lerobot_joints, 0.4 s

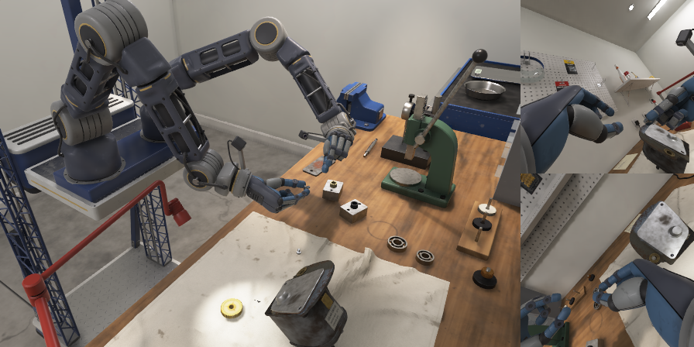R joints 12 39 17 122 -21 -53 103, 787 -25 203, 55 83 -4, 77 -53 -37, 0, tips 14 32 104, 14 49 105, 5 38 52, -8 36 47. L joints 36 63 39 84 -99 -67 55, 809 47 233, 19 -89 -41, -40 31 -86, 6, tips 13 -26 104, 13 -53 105, 5 -36 62, -8 -34 55. Torso joints 625. Camera 1123 -674 704, -48 70 -54, 83 56 -1
{"right_j1.pos": 12.4, "right_j2.pos": 39.2, "right_j3.pos": 17.0, "right_j4.pos": 121.8, "right_j5.pos": -20.7, "right_j6.pos": -52.8, "right_j7.pos": 103.0, "right_grip.pos": 0, "right_thumb_x.pos": 14.0, "right_thumb_y.pos": 31.7, "right_thumb_z.pos": 104.4, "right_index_x.pos": 13.9, "right_index_y.pos": 49.4, "right_index_z.pos": 105.3, "right_middle_x.pos": 5.5, "right_middle_y.pos": 38.0, "right_middle_z.pos": 52.4, "right_ring_x.pos": -8.3, "right_ring_y.pos": 35.8, "right_ring_z.pos": 47.0, "left_j1.pos": 36.0, "left_j2.pos": 63.0, "left_j3.pos": 39.3, "left_j4.pos": 84.5, "left_j5.pos": -98.8, "left_j6.pos": -66.9, "left_j7.pos": 54.9, "left_grip.pos": 8, "left_thumb_x.pos": 12.7, "left_thumb_y.pos": -25.8, "left_thumb_z.pos": 104.0, "left_index_x.pos": 13.0, "left_index_y.pos": -53.3, "left_index_z.pos": 105.4, "left_middle_x.pos": 5.4, "left_middle_y.pos": -36.2, "left_middle_z.pos": 62.5, "left_ring_x.pos": -8.3, "left_ring_y.pos": -33.8, "left_ring_z.pos": 55.1, "t1.pos": 624.8}

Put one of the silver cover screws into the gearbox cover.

{"right_j1.pos": 7.6, "right_j2.pos": 38.1, "right_j3.pos": 9.6, "right_j4.pos": 122.6, "right_j5.pos": -14.0, "right_j6.pos": -51.2, "right_j7.pos": 88.0, "right_grip.pos": 1, "right_thumb_x.pos": 15.4, "right_thumb_y.pos": 41.7, "right_thumb_z.pos": 101.2, "right_index_x.pos": 14.5, "right_index_y.pos": 39.7, "right_index_z.pos": 101.2, "right_middle_x.pos": 5.5, "right_middle_y.pos": 37.5, "right_middle_z.pos": 52.7, "right_ring_x.pos": -8.3, "right_ring_y.pos": 35.8, "right_ring_z.pos": 46.9, "left_j1.pos": 36.0, "left_j2.pos": 63.0, "left_j3.pos": 39.3, "left_j4.pos": 84.5, "left_j5.pos": -98.8, "left_j6.pos": -66.9, "left_j7.pos": 54.9, "left_grip.pos": 8, "left_thumb_x.pos": 12.7, "left_thumb_y.pos": -25.8, "left_thumb_z.pos": 104.0, "left_index_x.pos": 12.8, "left_index_y.pos": -53.1, "left_index_z.pos": 105.3, "left_middle_x.pos": 5.4, "left_middle_y.pos": -36.2, "left_middle_z.pos": 62.4, "left_ring_x.pos": -8.3, "left_ring_y.pos": -33.8, "left_ring_z.pos": 55.2, "t1.pos": 624.9}
